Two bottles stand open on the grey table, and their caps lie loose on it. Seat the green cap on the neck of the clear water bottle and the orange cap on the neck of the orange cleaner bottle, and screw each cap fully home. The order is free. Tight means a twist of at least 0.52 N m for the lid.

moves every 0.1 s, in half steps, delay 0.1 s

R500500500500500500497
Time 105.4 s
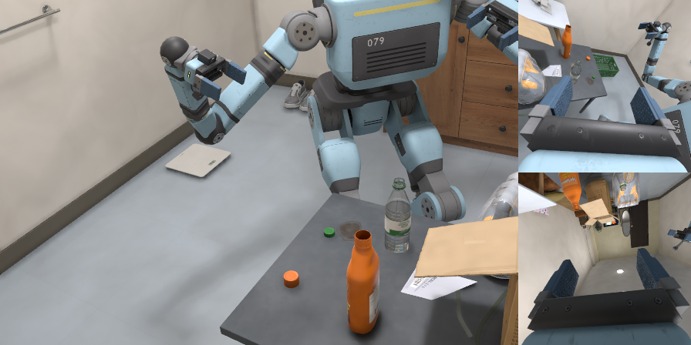C533 R471636561576537447556501583094e441704638 L629627582415528456449472581094e719696630

R508512494500496506500 L493514493500502500500
R520530486499488516491 L483534480500506500500
R532552476495478526500 L473554465501510501500
R542570468493470533494 L466570458501514501500
R548580466491466541500 L460580455500514503500
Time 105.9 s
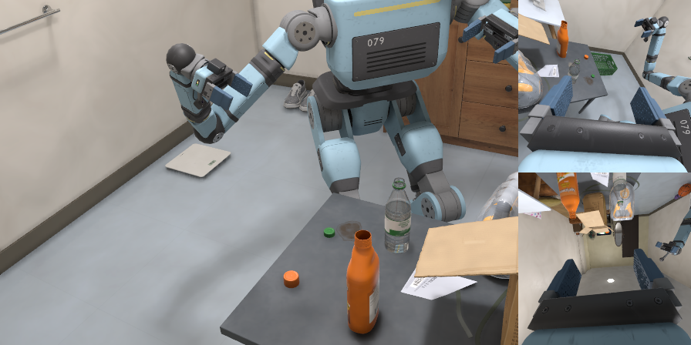C533 R477645557576547456545511589079e440704638 L625636577412528461454471584094e716701631

R551584465484464545493 L457584452499512501500
R552588467477460550500 L457586452497510500500
R553590468471458553494e496486487 L457586455496510501500e456542513
R552590473469456554500e496488487 L459588457494506503500e455542515
R551590477468452556495e493482487 L457588455494504503500e458538515
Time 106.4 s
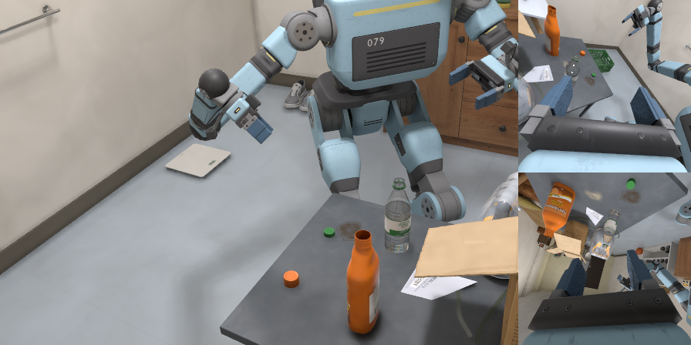C533 R491670548562573470497540592066e438699636 L613660564408525471464473589094e705713635

R548588482470448557500e493480485 L459588457493502501500e459534513
R547586487471444558500e494478480 L457590458492500500500e461532515
R547586490475440557500e500480475 L459590459489496500500e459530516
R545584494482436555497e508486466 L459590459489494500500e458530517
R544584498489432554500e517494460 L461590459487494502500e455530517
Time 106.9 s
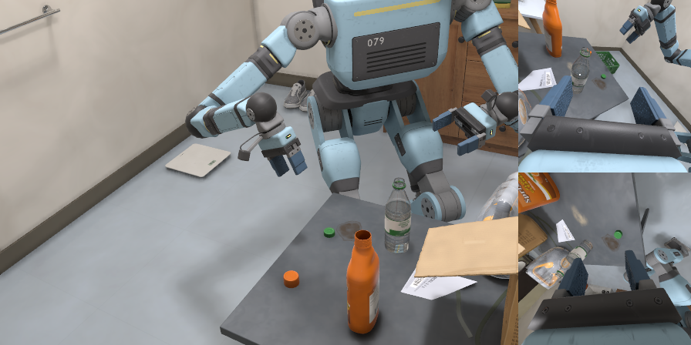C533 R504695543531592474430540559058e437694631 L600685552408522469464480591094e694722639

R544582504496430550500e525502457 L460592461486492500500
R544580509506428542500e532508456 L459592462484488499500
R544580512516426535500e536512454 L459590462483486500500
R543578511519432527500e538518461 L460586464484486499500
R541570509517444514500e534514469 L461576465487486499500
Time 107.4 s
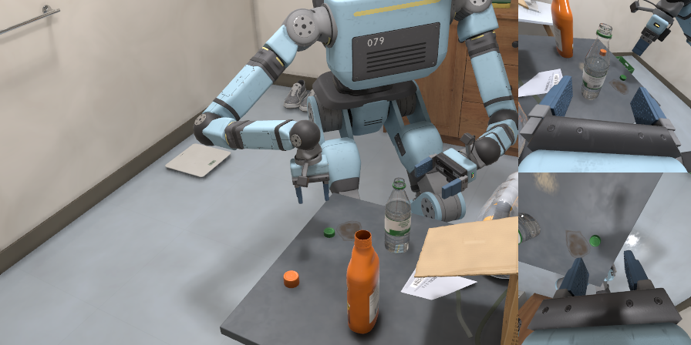C533 R517718545503599490400503497058e444695619 L589711541411516458456493590094e680730644

R538558507514460506500e521500473 L463558469490490499500
R530546501509478503500e515498479 L466540475493494499500
R518528498503490500500 L479522485496496499500
R507510499 L491508494
hold
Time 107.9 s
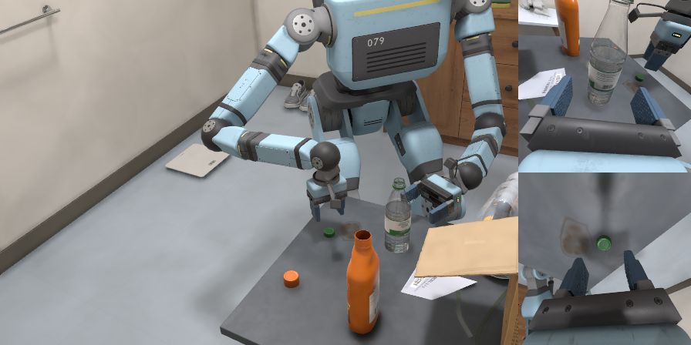C533 R524731546500600500405500470058e450696612 L580723535414514451450500587094e668732644

hold
hold
R500524500 L483500489
R501548501 L466502481
R501558501 L457504475
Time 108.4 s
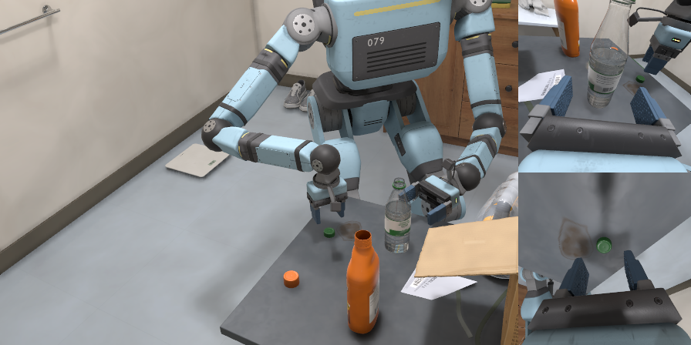C533 R525734546500600500405500470058e450697613 L578723533414513451450500587094e667731643

R500554500 L457504472
R500542500 L460502475
R501532501500500500500 L464502479
R501518501 L470502482
L477502486
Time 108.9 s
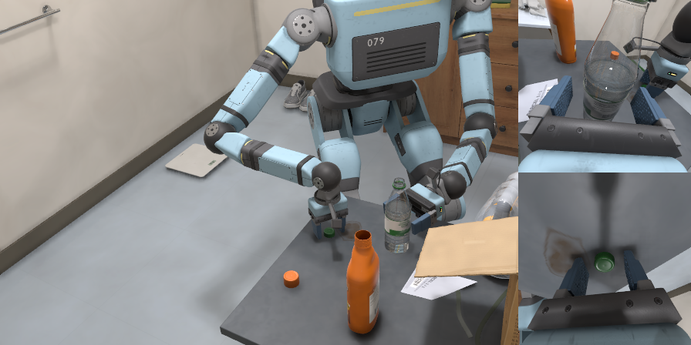C533 R525746546500600500405500470058e451700615 L566724526414513451450500587094e657727636

L487498493
hold
hold
R499500499500500500460 L500502500500500500460
R499500499500500500460 L500502500500500500460
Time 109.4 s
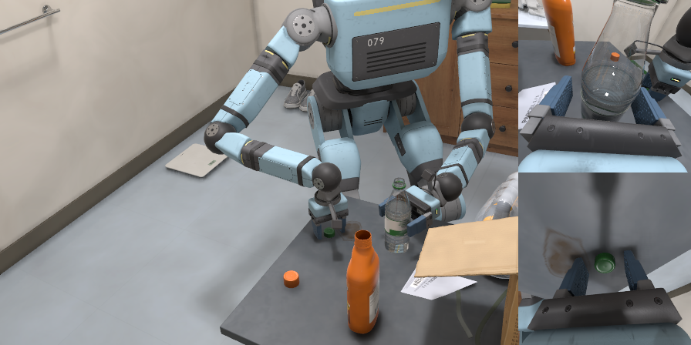C533 R525746546500600500405500470058e452701615 L564724525414514451450500587094e654725634

R500500500500500500460 L500500500500500500460
R501500501500500500469 L500500500500500500460
L500500500500500500460
L500500500500500500490
L501500499500500500490
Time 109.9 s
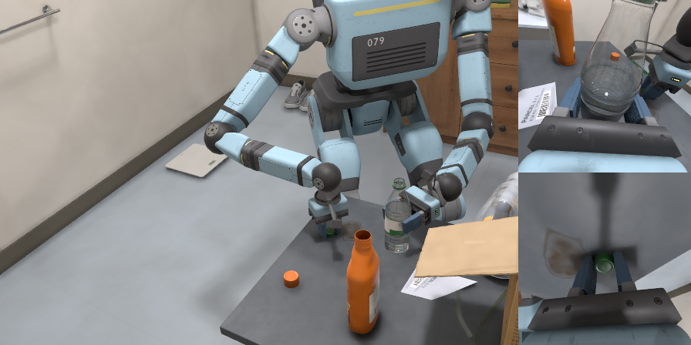C533 R525746546500600500405500470030e452701615 L564724525414514451450500587062e654725634

L501500499500500500490
hold
L500500500
hold
hold
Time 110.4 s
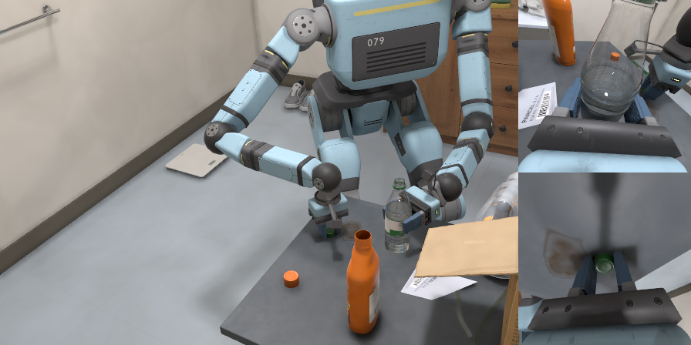C533 R525746546500600500405500470030e452701615 L564724525414514451450500587062e654725634

hold
R500482500
R501462499
R511444494e506494486
R521434490500498500500
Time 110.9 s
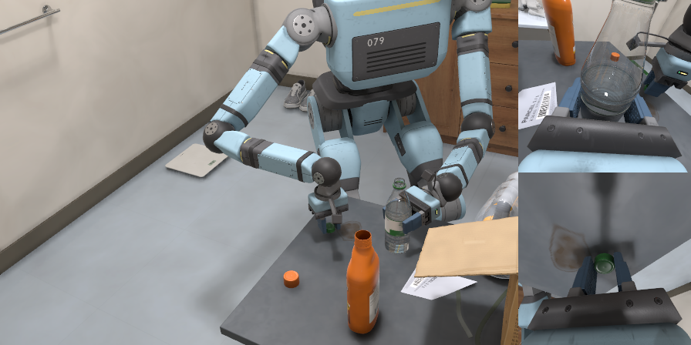C533 R525741546500600500404500470030e451699614 L564724525414513451450500587062e654725634

R537424483501496501500
R548418477501496501500e528466440
R558416472500496500500e525438426
R559414471500494500500e526426425
R561414472501494499500e533426429
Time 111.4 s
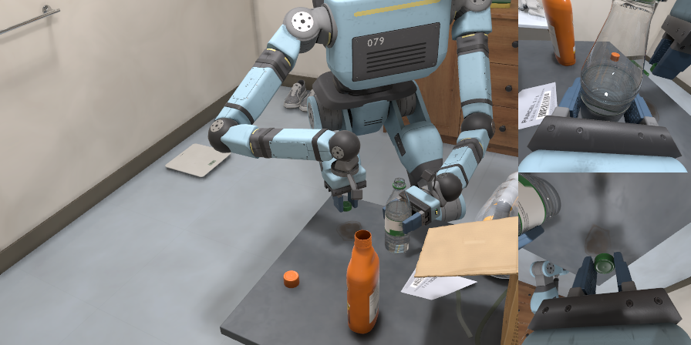C533 R538718540499600500406499467030e457691600 L564724525414513451450500587062e654726634

R562414471501494499500e537428433
R563414472500492500500e540422436
R562414474500492500500e546424442
R559420474499492499500e546426450
R556430474499492499500e545428457
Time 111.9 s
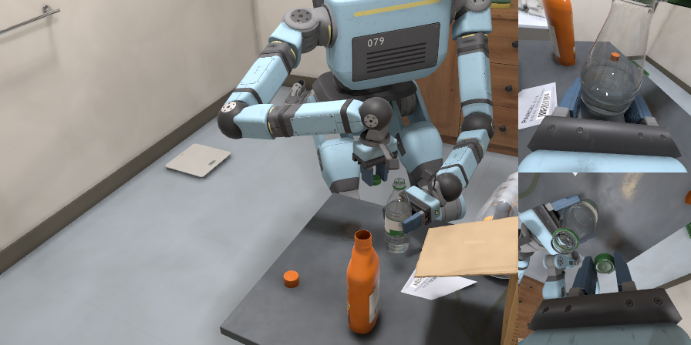C533 R555694532500600500408500460030e468670582 L564724525414513451450500587062e654726634

R549452478500492500500e541442467
R544474481e537468477
R534494485
R524508490499498499500
R511508494
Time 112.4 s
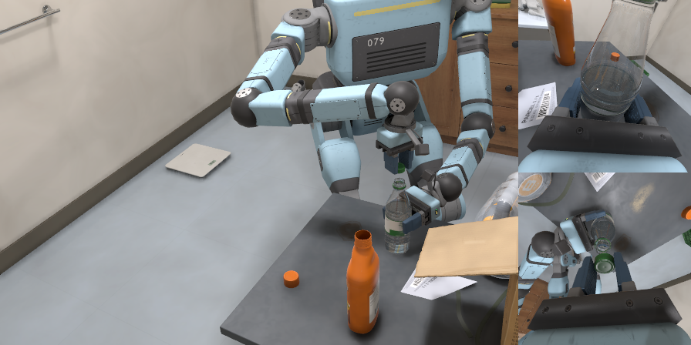C533 R567686527500600500410500456030e479658573 L564724525414513451450500587062e654726634

R503502500500500500500
hold
R500500500
hold
hold
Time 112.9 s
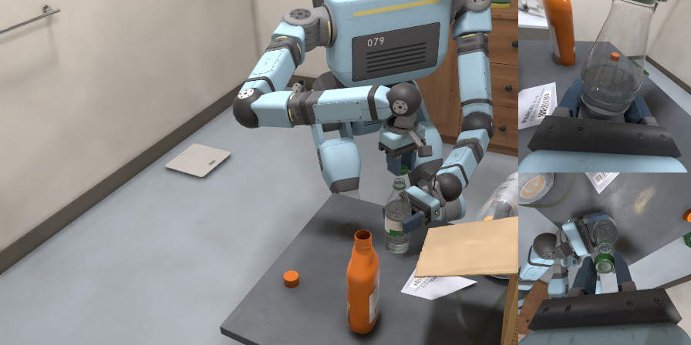C533 R568687527500600500410500456030e481658573 L564724525414513451450500587062e654725634

hold
R499508501
R499518501
R497522500
R497522500
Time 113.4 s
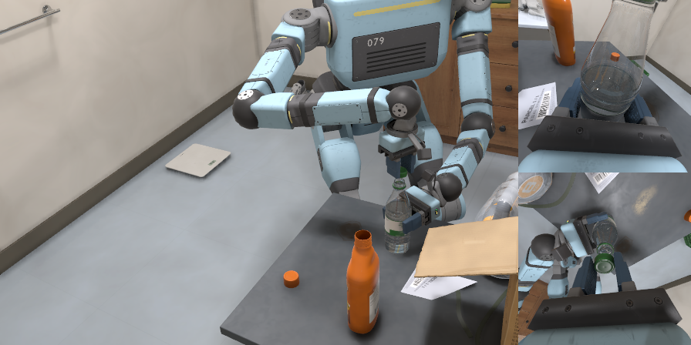C533 R567689527500600500410500456030e480659573 L564724525414513451450500587062e654725634

R499518501
R499514501
R500512500
R500512500
hold
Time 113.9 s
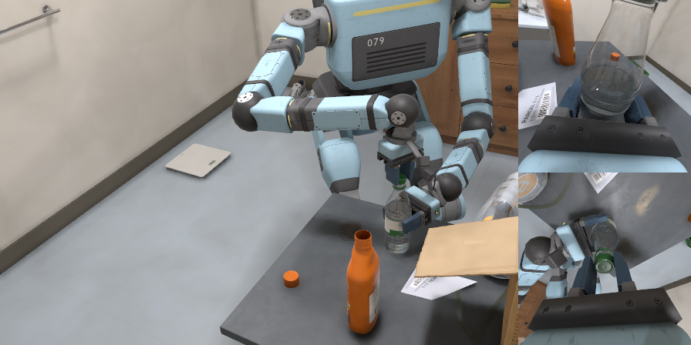C533 R567694527500600500410500456030e480661574 L564724525414514451450500587062e654726634

R500502500
hold
hold
R500504500500516500500
R500508500500536500500
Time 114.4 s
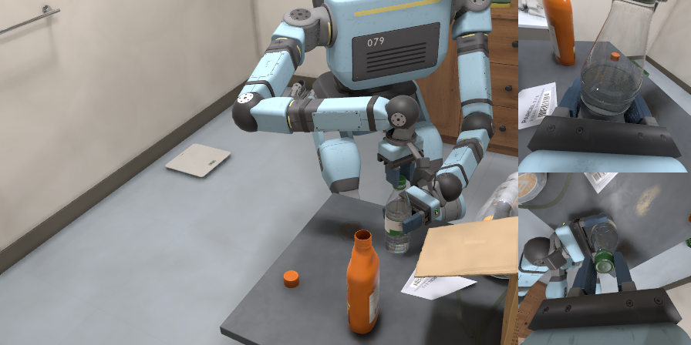C533 R567694527500600500410500457030e480662574 L564724525414513451450500587062e654726634

R500506500500566500500
R499506499500594500500
R499506499500606500500
R499506499500610500500
R499506499500610500500
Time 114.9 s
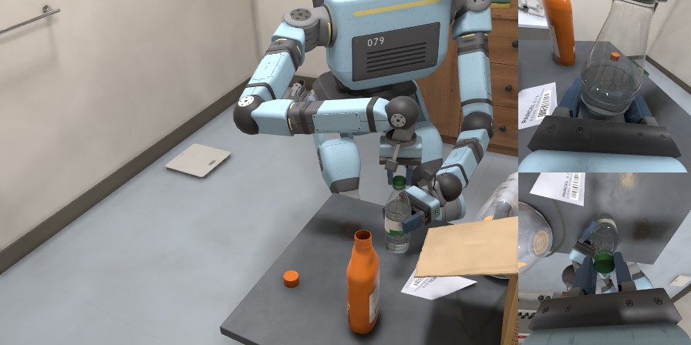C533 R567695527500600500406500533030e480664574 L564724525414514451450500587062e654725634

R499506499500608500500
R497506500500610500500
R497506500500610500500
R500506500500610500500
R500506500500608500500e501506501
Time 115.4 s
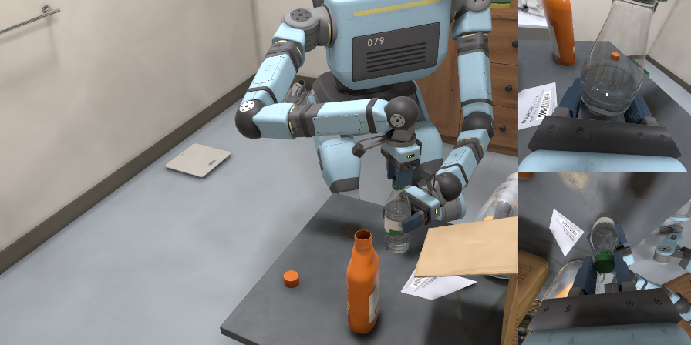C533 R567695527500600500482500598030e481668575 L564724525414514451450501587062e654725634

R497506500500608500500e499494499
R497506500500610500500
R499506501500610500500
R500506500500610500500e501508501
R500506500500610500500e496490499
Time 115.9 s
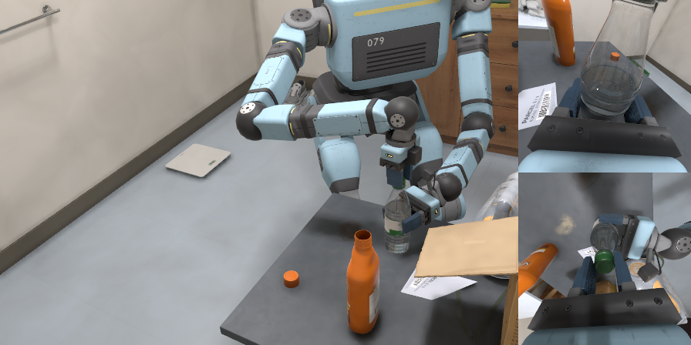C533 R567695527500600499576500565030e481669575 L564724525414513451450501587062e654726634

R499506501500608500500
R499506501500608500500
R500506500500610500500
R500506500500610500500e499490499
R500506500500610500500
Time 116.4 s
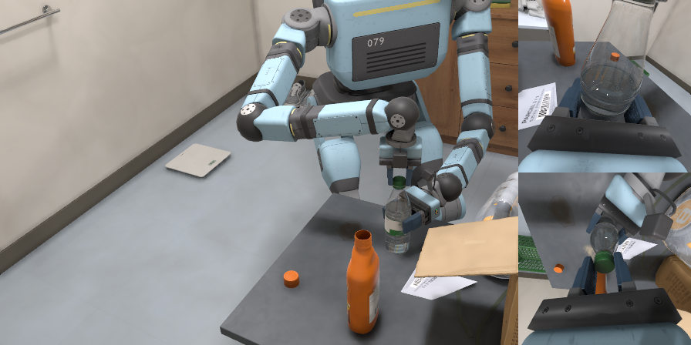C533 R567695527500600500594500466030e482670575 L564724525414513451450501587062e654726634

R499506501500608500500
R500504500500606500500e501510501
R500504500501600499500
R500504500500590500500
R500504500500572500500
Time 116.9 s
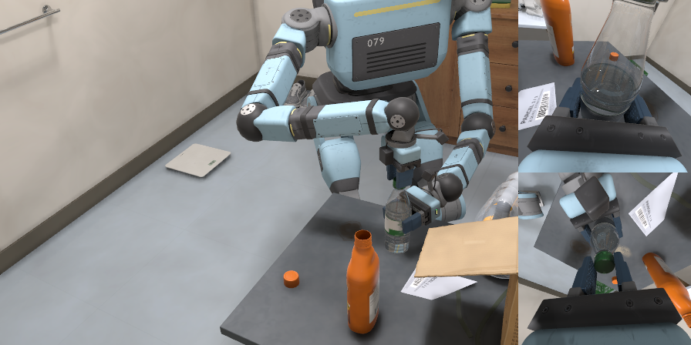C533 R567695527500600500525500403031e482670575 L564724525413514452452500588061e654726634

R500504500500554500500
R500504500500532500500
hold
hold
R500504500500526500500
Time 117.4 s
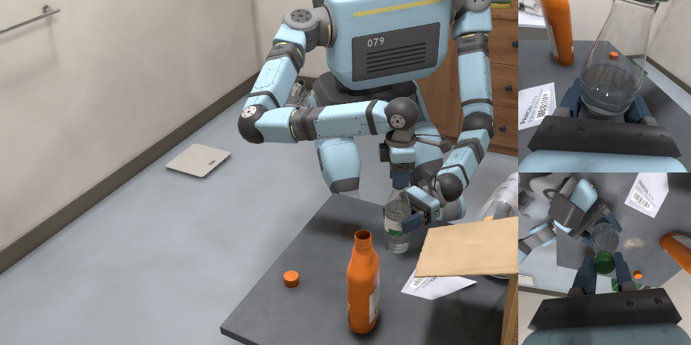C533 R567696527500600500493500400031e482672575 L564724525413514452452500588061e654725634

R500504500500546500500
R499504499500536500500
hold
L501500499
hold
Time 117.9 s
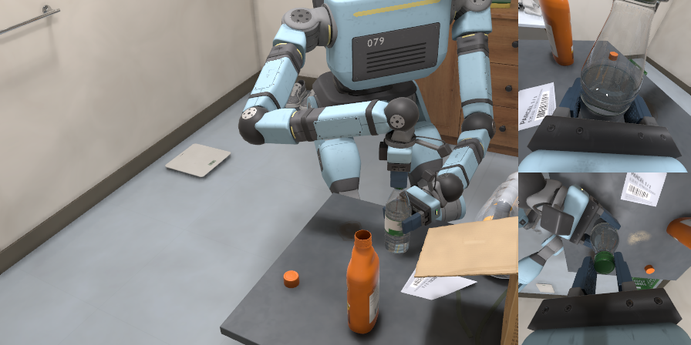C533 R567696527500600500473500404031e483673576 L564724525413514453452500588061e654725633

R500504500500504500527 L501500499499494501533
hold
hold
hold
L500500500500498500500
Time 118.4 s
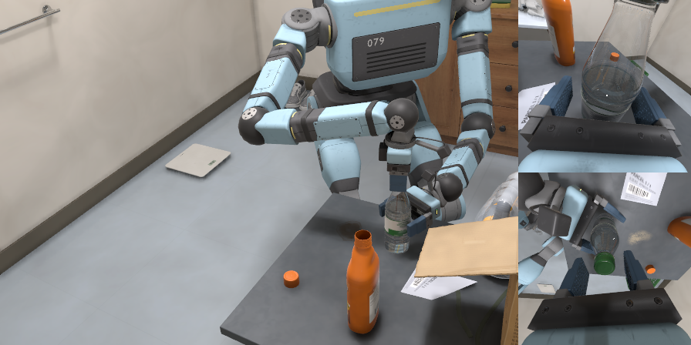C533 R567696527500600500472500404058e482673576 L564724525414513451450500587094e654726634

hold
hold
hold
R499482499500482500500 L514500508
R497466497499462501500 L530498518
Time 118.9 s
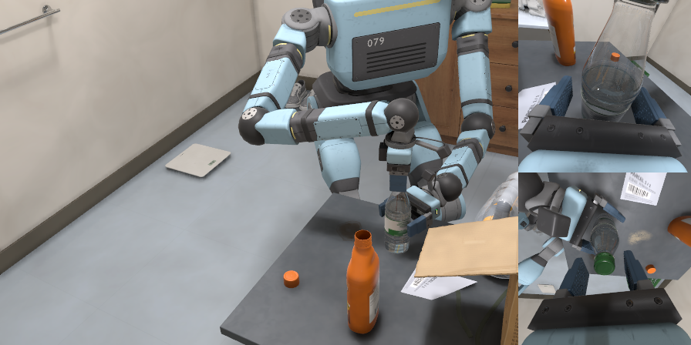C533 R567696527500600500474500404058e482673576 L564724525414513450450500587094e654726634

R484466490494448500500 L543496525e534518525
R467476482490436502503 L548494528e539518529
R442496471484426504500 L543496525e537516525
R425514460479422510500 L534496519e530512518
R413526454480418517500 L517498511e516506510
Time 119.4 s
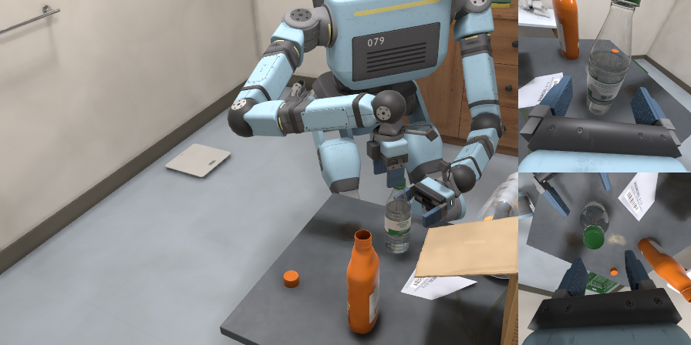C533 R557690522500600490532491406061e476667577 L576723532414513450450500586094e664730641

R410532454483416526500
R412536459489414531500 L500500500
R415536461496410535503
R422534466503408537500 L501500499
R428534471507408535500
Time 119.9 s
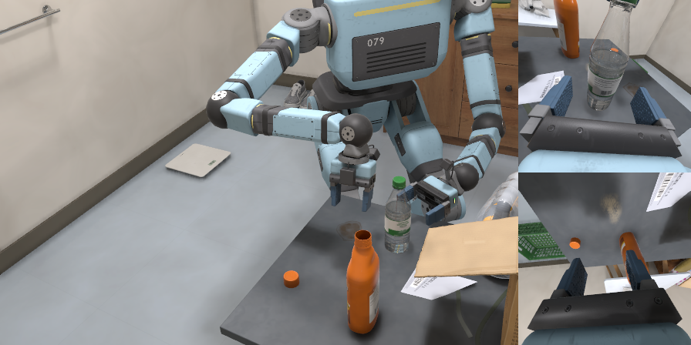C533 R533700510488596476593502463064e462663584 L578723533414513450450500587094e666731642

R433532477513408532500
R438532478516406530500
R445532482519404527500
R449532486519404524503
R456530488520404520500e483486512
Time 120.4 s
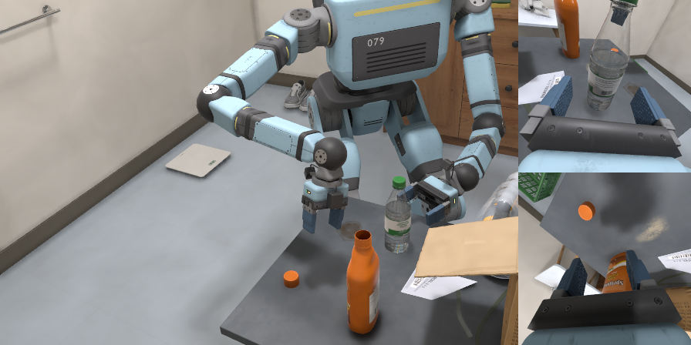C533 R515709504483596476581527552064e455659588 L578723533414513450450500587094e666731642

R459530491521404515500
R462528493521404512500
R467530496521402510500
R472528497520402505500
R472526500518404504500
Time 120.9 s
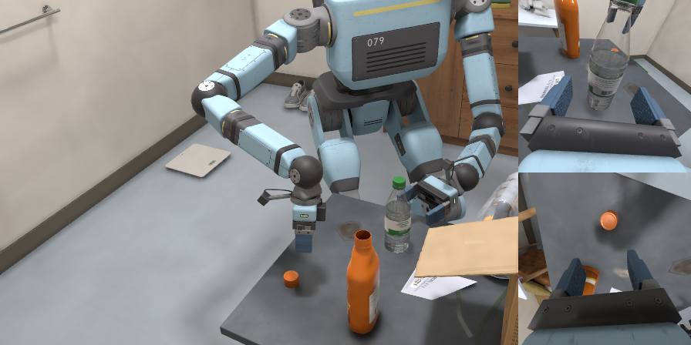C533 R505717502491598483501517599067e452658590 L578723533414513450450500587094e666731642

R475526503520404503500
R477526503520406503500
R479530502517418500500 L500500500
R479534502513436498500
R482536499508458500500
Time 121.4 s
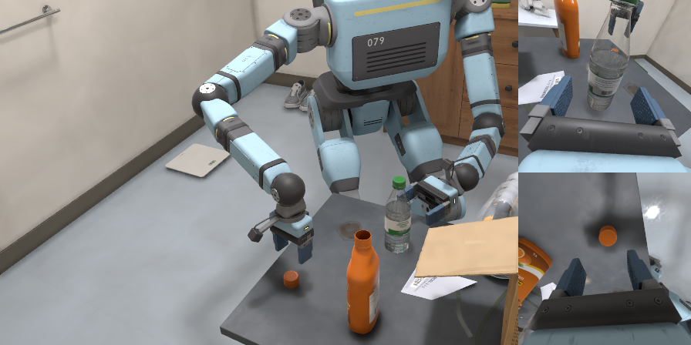C533 R498725503500600497426502568067e452659591 L578722533414513450450500587094e666731642

R486532497506476500500
R493518499
R497504500500498500500
hold
hold
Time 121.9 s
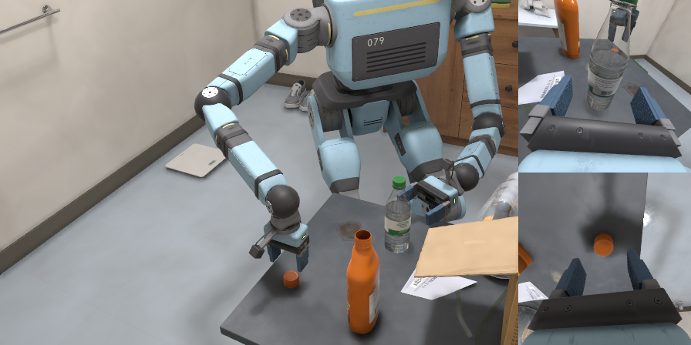C533 R496731502500600500416500555067e453662590 L578722533414513450450500587094e666731642

hold
R500524500
R500548500
R501558499500498500500
R501552499
R501544501
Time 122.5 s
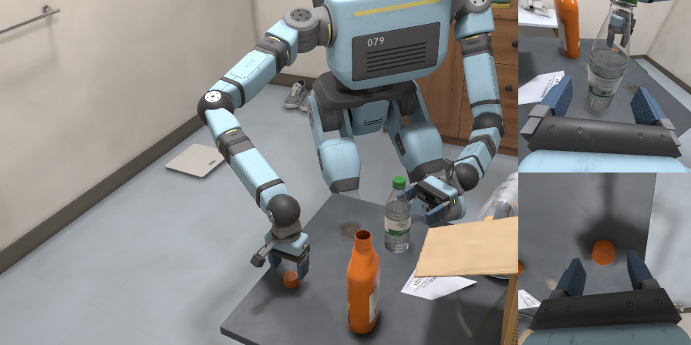C533 R496739502500600500416500554067e455665589 L578723533414513450450500587094e666731642

R500532500
R500518500
hold
hold
R500498500500500500460
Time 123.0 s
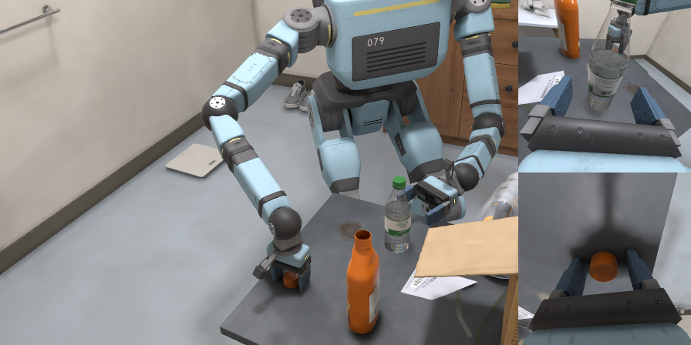C533 R496746502500600500416500554067e457668589 L578722533414513450450500587094e666731642

R500500500500500500460
R500500500500500500460
R500500500500500500460
R500500500500500500490
R500500500500500500490
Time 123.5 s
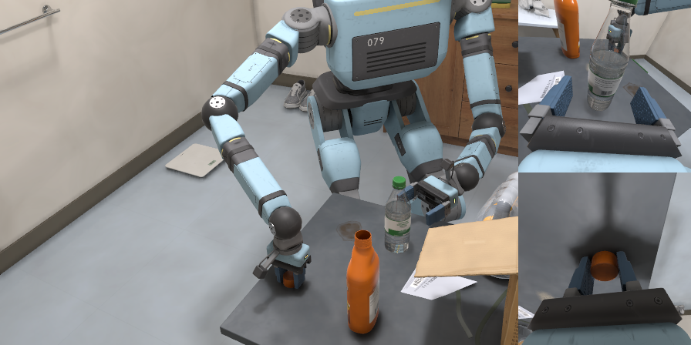C533 R496746502500600500416500554039e457668589 L578722533414513450450500587094e666731642

R500500500500500500490
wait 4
R500482500
R501462499
R508444494e494470494
R517434491
R528422483497500500500
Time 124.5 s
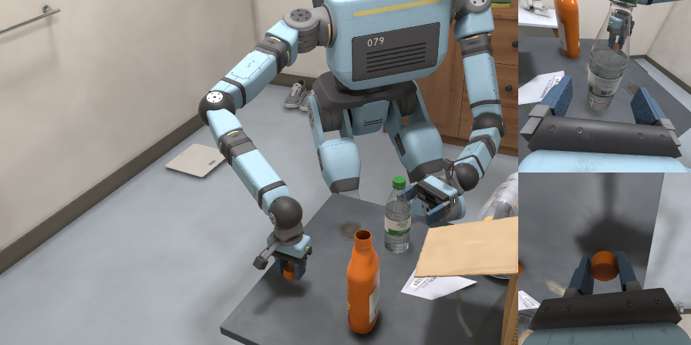C533 R497737501500600500416500554039e456665589 L578722533414513450450500587094e666731642

R538416476
R545412471497500500500
R549412467496500501500
R552412464
R551412463
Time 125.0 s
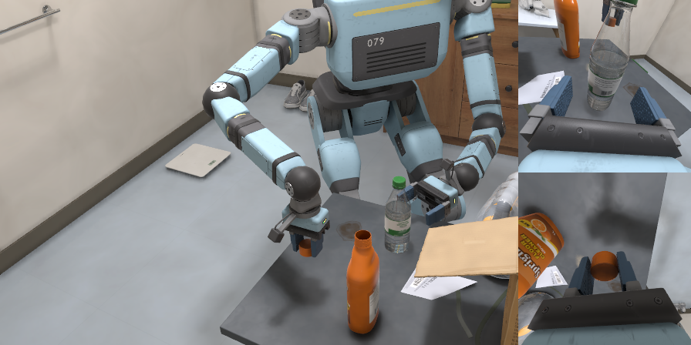C533 R509713494500600497416502554039e460656584 L578722533414513450450500587094e666731642

R549414458
R549416456
R549416456501500499500
R549418453503500500500
R546426450503500500500
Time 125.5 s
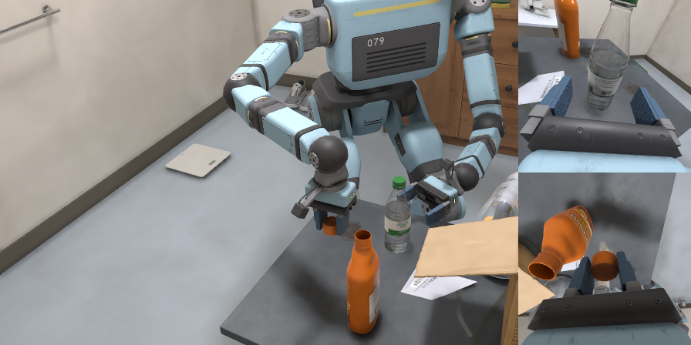C533 R522689482500600498416501554039e476647574 L578722533414513450450500587094e666731642

R543438450503500500500
R538460456
R532480464
R525498474
R518508484
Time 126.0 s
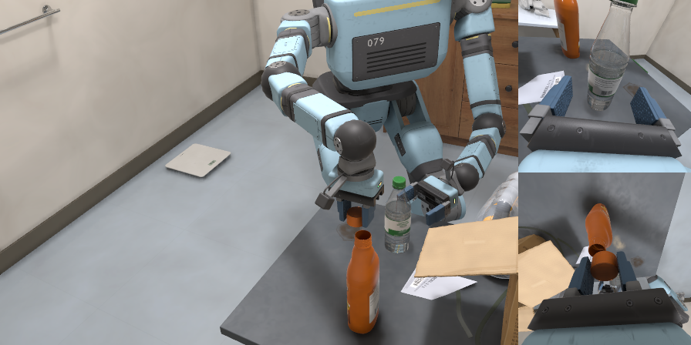C533 R533676470501600500416501554039e501639566 L578722533414513450450500587094e666731642

R508510491501500501500
hold
hold
hold
hold
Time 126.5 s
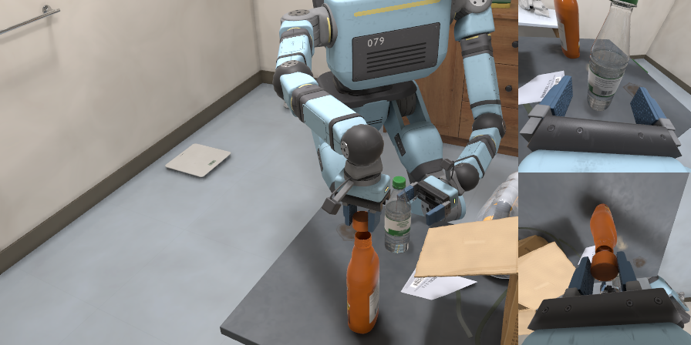C533 R535678468500600500416500554039e509639564 L578722533414513450450500587094e666731642

R500500500
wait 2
R501508501
R501518501
R500522500
R501520499
R503518500
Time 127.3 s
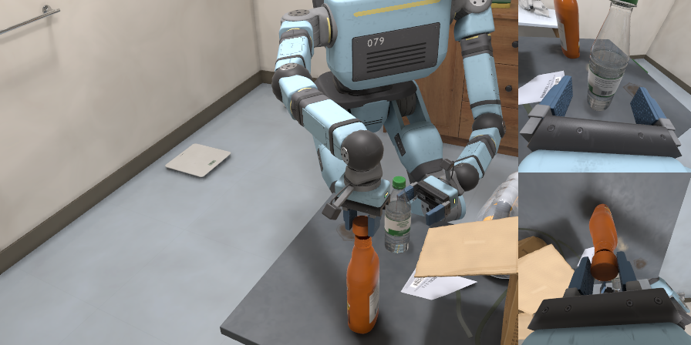C533 R535682468500600501416500554039e508640564 L578722533414513450450500587094e666731642

R501516501
R499514501
R500512500
hold
R500502500
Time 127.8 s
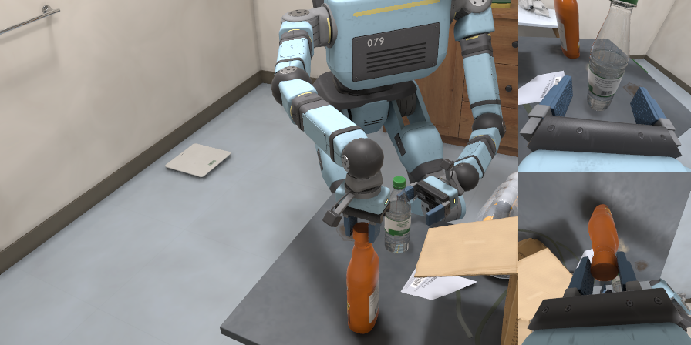C533 R535685469500600501416500554039e507643564 L578722533414513450450500587094e666731642

hold
hold
R501508499
R500516500500502500500
R500518500500514500500
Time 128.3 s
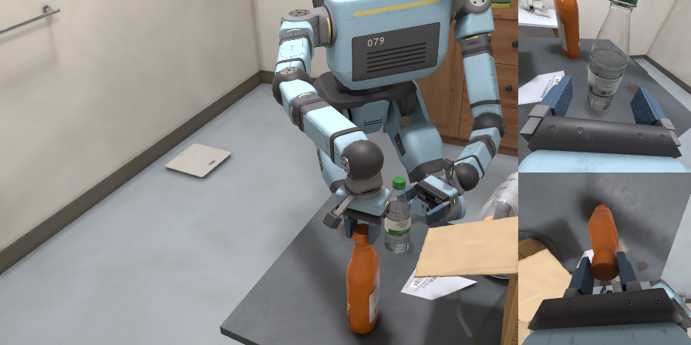C533 R535687469500600501416500554039e508643564 L578722533414513450450500587094e666731642

R500514500500530500500
R500508500500562500500 L499492499
R499506501500594500500 L496482499497502500500
R500506500500606500500 L489464497490506502500
R500506500501608501500 L484442493484510502500
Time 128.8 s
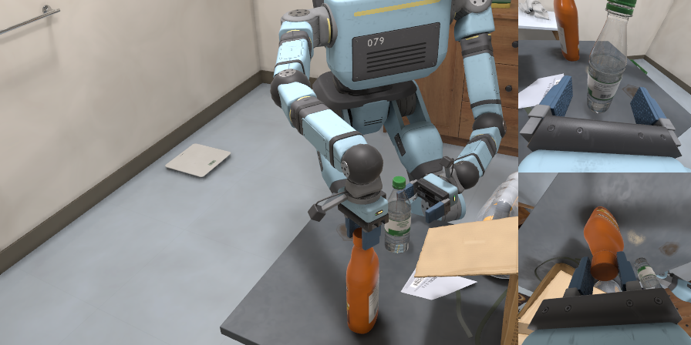C533 R535689469500600499459501591039e507644565 L577719533414512451451502587094e666730641

R500506500501608501500 L479418490482512502500
R500506500501608499500 L474402489479512502500e481474462
R500506503501610499500 L470396488477512503500
R501506501501608499500 L470398485480512503500
R501506501501608499500 L470402479487512502500
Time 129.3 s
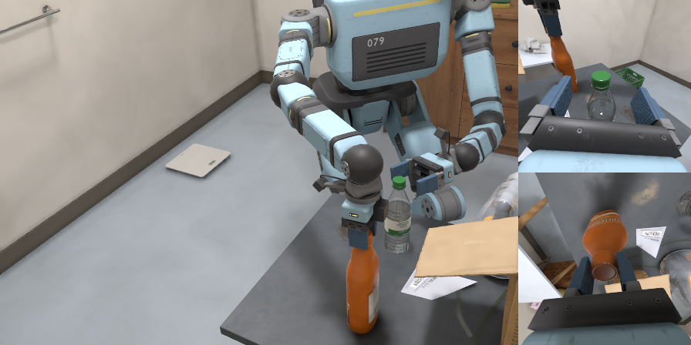C533 R535689469500600499559501581039e506645565 L570694530408501460461518590094e662724632

R501506501501610499500 L473414473497508500500
R501506501501608499500 L476442468511502497500
R501506501501608499500 L483478463525496491500
R503506500501608499500 L490508465534492488500
R503506500500608497500 L495526470534488491500
